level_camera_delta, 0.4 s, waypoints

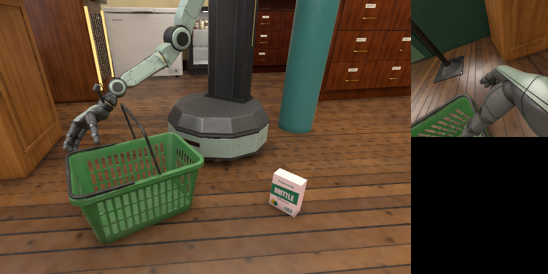R -469 403 767, 8 64 -77, -95 29 15, 115, tips 19 -13 147, 27 125 149, 5 126 150, -16 126 145. Camera 656, 0 44 90, 100 0 0

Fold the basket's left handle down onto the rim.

R548489528499497500500t500501500i500500500m500500500r500500500
